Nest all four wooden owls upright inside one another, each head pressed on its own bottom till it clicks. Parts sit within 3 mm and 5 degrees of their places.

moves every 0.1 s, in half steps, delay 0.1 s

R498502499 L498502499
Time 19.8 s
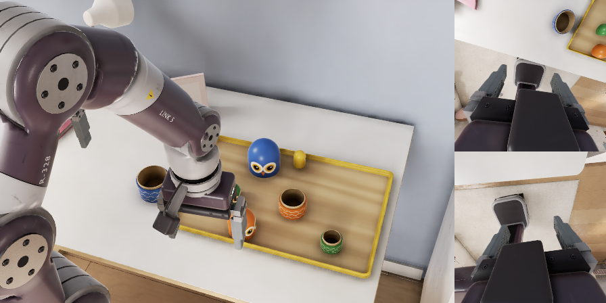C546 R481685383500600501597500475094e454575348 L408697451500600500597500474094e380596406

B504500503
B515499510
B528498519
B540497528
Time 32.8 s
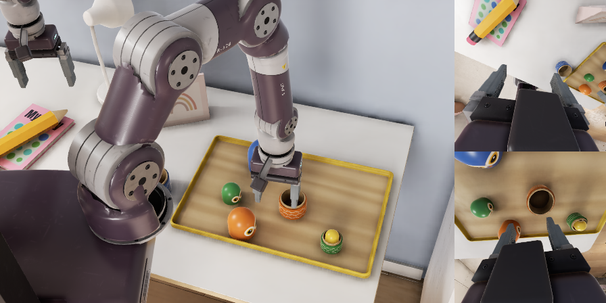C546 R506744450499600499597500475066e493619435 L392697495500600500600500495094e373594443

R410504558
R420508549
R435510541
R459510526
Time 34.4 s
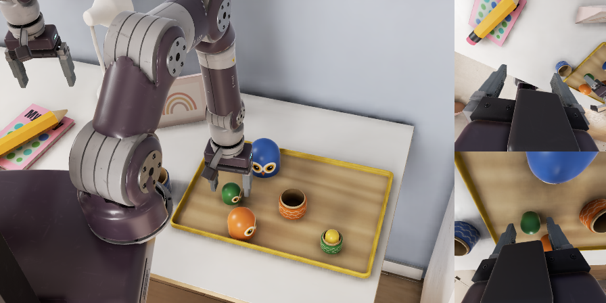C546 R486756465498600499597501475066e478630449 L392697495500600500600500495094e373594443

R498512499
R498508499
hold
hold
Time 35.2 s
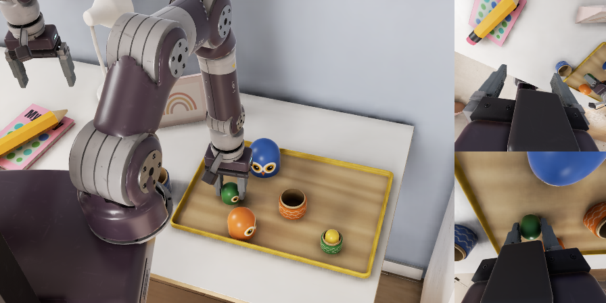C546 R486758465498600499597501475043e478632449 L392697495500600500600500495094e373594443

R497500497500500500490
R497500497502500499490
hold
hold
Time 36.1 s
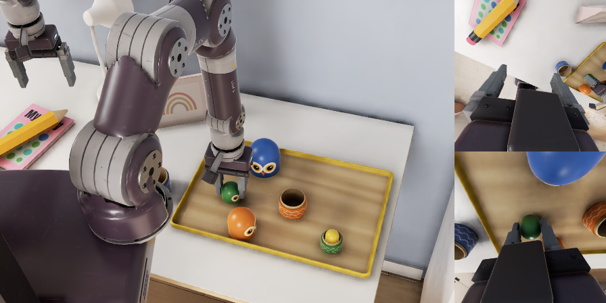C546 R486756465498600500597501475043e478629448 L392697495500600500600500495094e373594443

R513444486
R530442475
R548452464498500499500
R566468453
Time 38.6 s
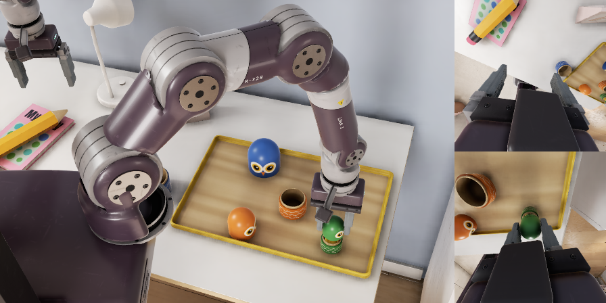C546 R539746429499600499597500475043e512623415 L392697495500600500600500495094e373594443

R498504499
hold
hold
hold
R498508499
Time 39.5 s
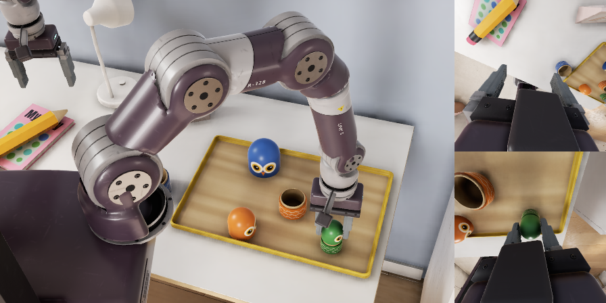C546 R538750429499600498599501484043e513627416 L392697495500600500600500495094e373594443

R497512497500468500500
R498510499500480500500
hold
hold
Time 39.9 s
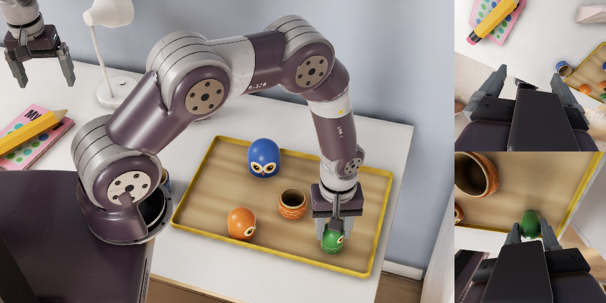C546 R538751429499600499600501502043e513628416 L392697495500600500600500495094e373594443

R497498497
R496486499
R490466507
R480450518
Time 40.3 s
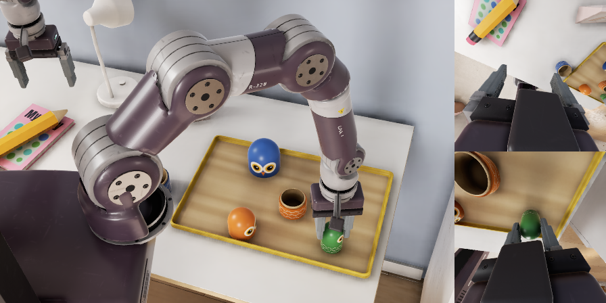C546 R538749429499600499600501503043e512625416 L393697495500600500600500495094e373594443

R468446536
R459452553
R450468566
R445480571
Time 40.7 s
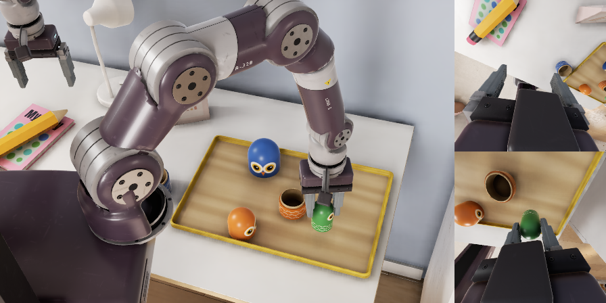C546 R532739437500600499600501503043e506617420 L392697495500600500600500495094e373594443

R449490564
R457498554
R472504533
R485504514
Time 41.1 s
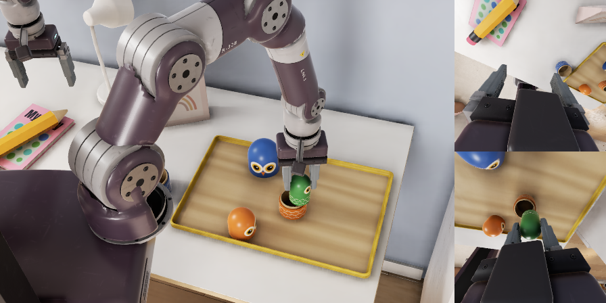C546 R521737452499600498600501503043e498616431 L392697495500600500600500495094e373594443

R493504504502500499500
R494502502
hold
hold
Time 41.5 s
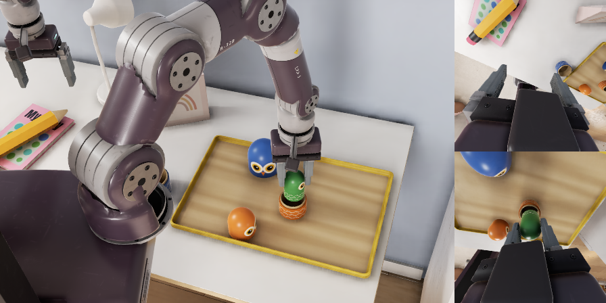C546 R520737454499600499600501503043e497616431 L392697495500600500600500495094e373594443

hold
R498512499
R496524499
R496538499
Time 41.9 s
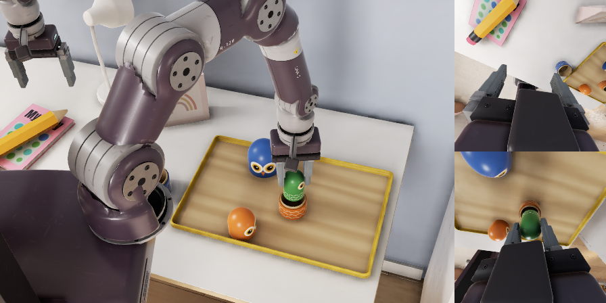C546 R520739454499600499600501503043e498618432 L392697495500600500600500495094e373594443

R496546499
R496538499
R497526497
R497514497
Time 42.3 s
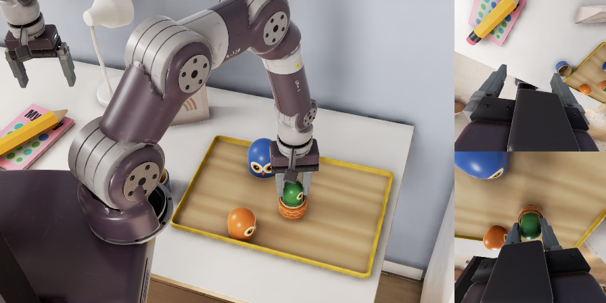C546 R520748455499600499600501503043e499625434 L392697495500600500600500495094e373594443

R498508499
hold
hold
hold
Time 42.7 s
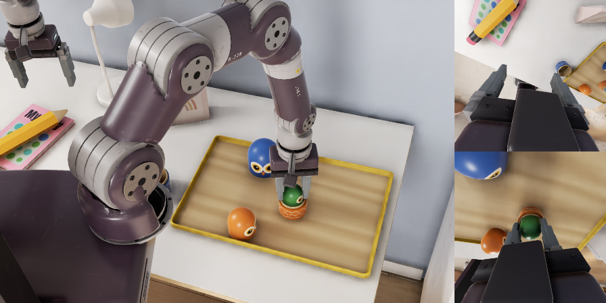C546 R520749455499600499600501503043e500626434 L392697495500600500600500495094e373594443

R499502496
hold
R499502496
R497502497500500500514
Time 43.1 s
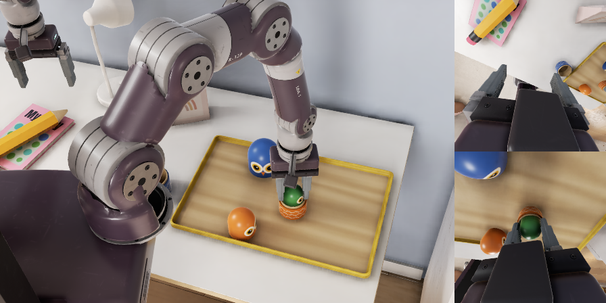C546 R520750454499600499600501503043e500627434 L392697495500600500600500495094e373594443

hold
hold
hold
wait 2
R497490497500500500525
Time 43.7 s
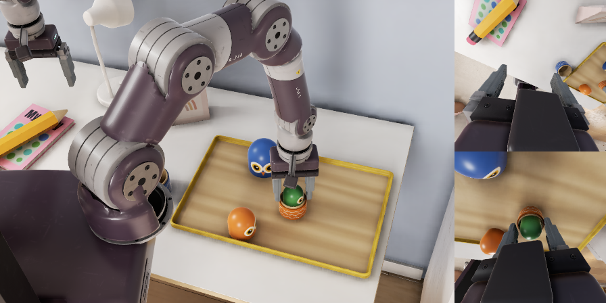C546 R520750454499600499600501503057e500627434 L392697495500600500600500495094e373594443

R497478497
R485462492
R469452484
R447454475
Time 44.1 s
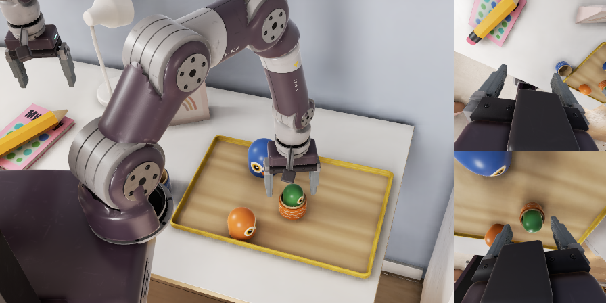C546 R517742453499600499600501503082e497619433 L392697495500600500600500495094e373594443

R428466466
R416482459
R412500458
R423514463
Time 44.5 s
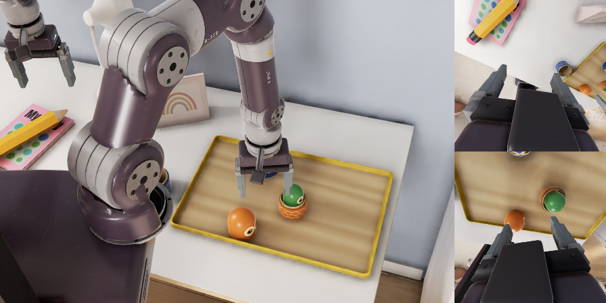C546 R500738445499600499600501503082e489612432 L392697495500600500600500495094e373594443

R442522470
R466524482
R485518492
R493512496
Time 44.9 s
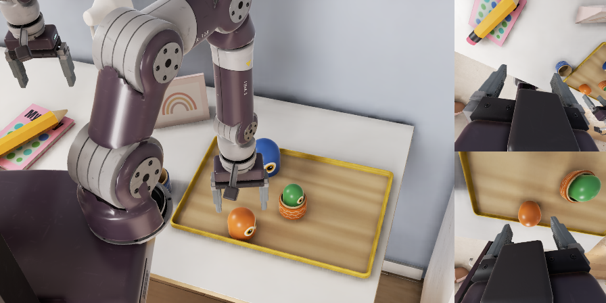C546 R492742442499600499600501503082e486614434 L392697495500600500600500495094e373594443

R495506497
hold
R497502497
hold
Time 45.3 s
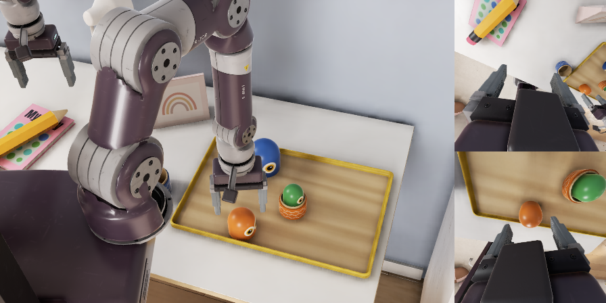C546 R491743442499600499600501503082e485616434 L392697495500600500600500495094e373594443

hold
R497514497
R497530497
R498548499
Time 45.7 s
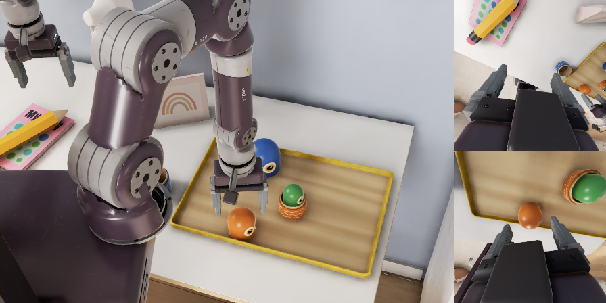C546 R492746442499600499600501503082e485619434 L392697495500600500600500495094e373594443

R496558499
R495548497
R497528497
R498516499
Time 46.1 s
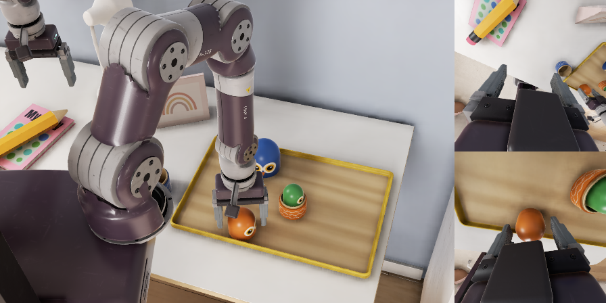C546 R492756442499600499600501503082e485629434 L392697495500600500600500495094e373594443

R497510497
hold
hold
hold
R495502497500500500460
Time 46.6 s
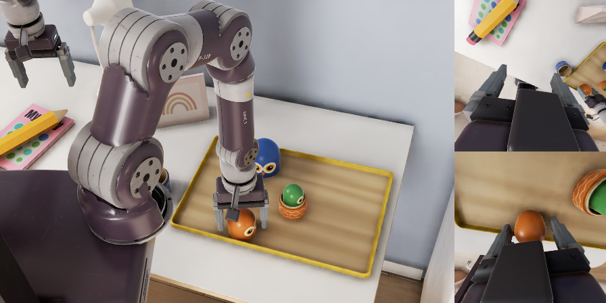C546 R492757442499600499600501503082e485630434 L392697495500600500600500495094e373594443

R495502497500500500460
R498502499500500500460
R498500499502500499490
R497500497502500499490
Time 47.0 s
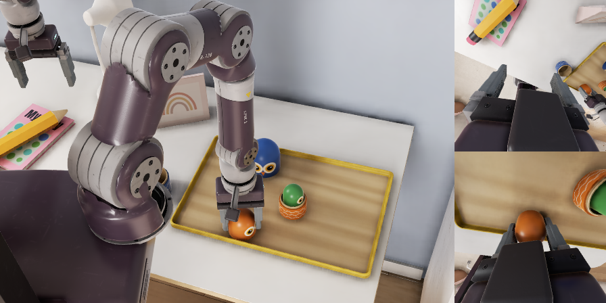C546 R492758442499600498600501503059e486630435 L392697495500600500600500495094e373594443

R497500497500500500490
hold
hold
hold
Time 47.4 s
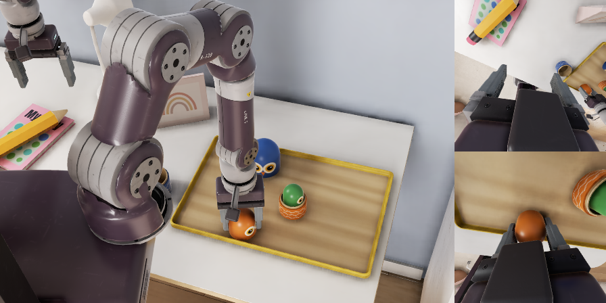C546 R492758442499600499600501503059e486630435 L392697495500600500600500495094e373594443

hold
hold
R497490497
R498474499
R509456502
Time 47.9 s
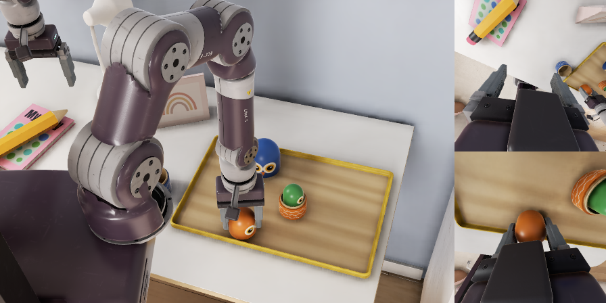C546 R492755442499600499600501503059e486628435 L392697495500600500600500495094e373594443

R523442508e527450507 Le512516513
R543434519e531448500 Le512518513
R561436527
R577446530500500500500
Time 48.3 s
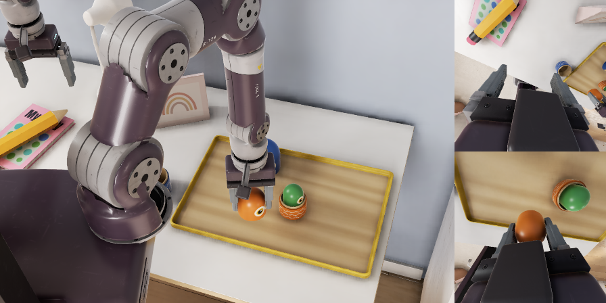C546 R499743446499600499600501503059e489618434 L392697495500600500600500495094e373594443

R582456533
R573474530
R556492524
R533506514
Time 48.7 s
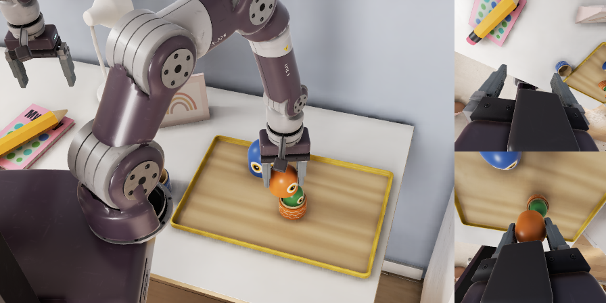C546 R518735453498600499600502503059e495613431 L392697495500600500600500495094e373594443

R514510504
R504510499
R499506498
hold
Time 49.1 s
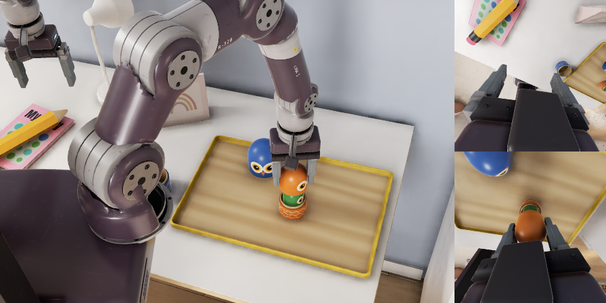C546 R520737454499600499600501503059e497615431 L392697495500600500600500495094e373594443

hold
R498500499
hold
R497502497
R497512497
R498522499
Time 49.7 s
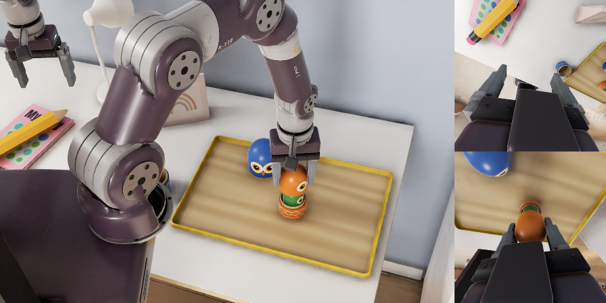C546 R520738454499600499600501503059e497617431 L392697495500600500600500495094e373594443

R498522501
R496520499
R498514499
R498508499
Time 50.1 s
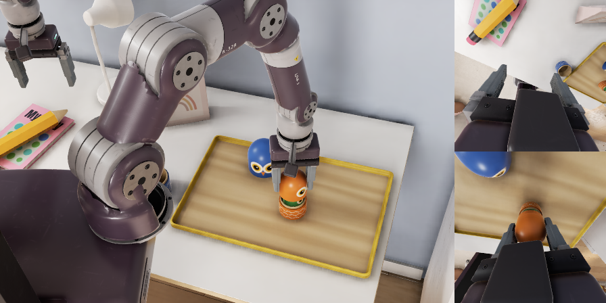C546 R520742454499600499600501503059e498620433 L392697495500600500600500495094e373594443

hold
hold
hold
R499508496
R499514496
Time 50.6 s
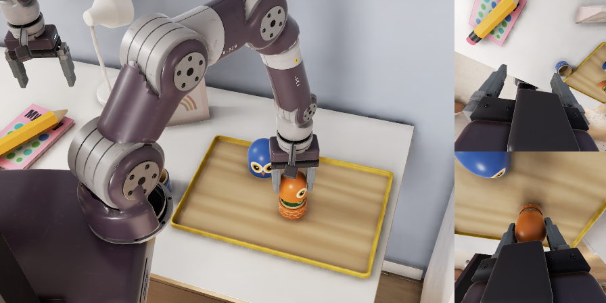C546 R520743454499600499600501503059e498621433 L392697495500600500600500495094e373594443

R497518497
R497518497500502500500
R498512499500516500500
R498510499500530500500
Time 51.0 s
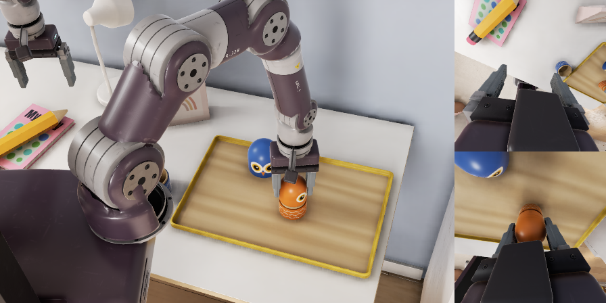C546 R520747454499600499600501500059e499624434 L392697495500600500600500495094e373594443

R497510497499534498500
R497512497501532498500
R498508499502520499500
hold
